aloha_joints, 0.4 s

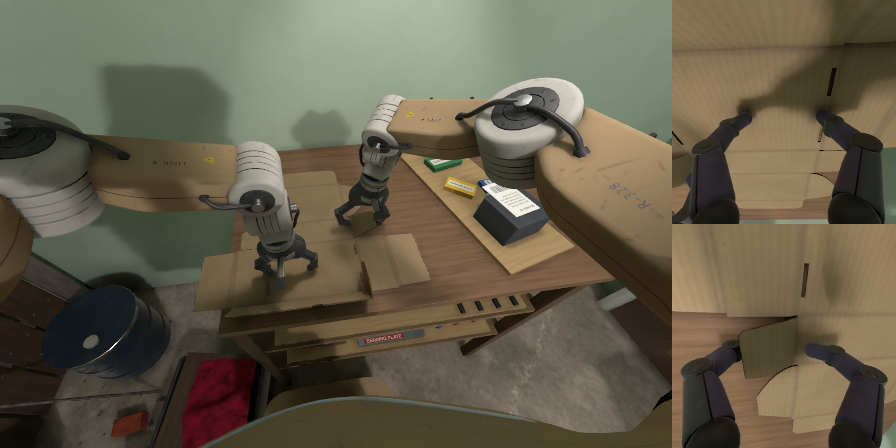R joints 92 1 -124 47 -57 28 56, 506 -133 16, 1 14 -99, 1 99 14, 44, tips 0 -31 130, 0 30 130. L joints 93 -4 -111 82 -68 -3 86, 401 50 19, 14 -1 -99, 0 100 -1, 76, tips 0 46 146, 0 -46 147. Torso joints 527. Base. Head -9 50. Camera 94 -11 541, 63 -9 -77, -15 -99 0
[1.627, -0.065, -1.946, 1.432, -1.182, -0.052, 1.503, 0.60, 0.000, 0.046, 0.146, 0.000, -0.046, 0.147, 1.611, 0.013, -2.165, 0.827, -0.989, 0.483, 0.970, 0.35, 0.000, -0.031, 0.130, 0.000, 0.030, 0.130, 0.527, 0.000, 0.000, 0.000, -0.149, 0.881]

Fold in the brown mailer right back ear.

[1.604, -0.080, -1.965, 1.407, -1.170, -0.061, 1.494, 0.64, 0.000, 0.044, 0.147, 0.000, -0.053, 0.148, 1.660, 0.160, -1.983, 1.172, -0.931, 0.202, 1.086, 0.34, 0.000, -0.029, 0.130, 0.000, 0.031, 0.130, 0.526, 0.000, 0.000, 0.000, -0.146, 0.880]
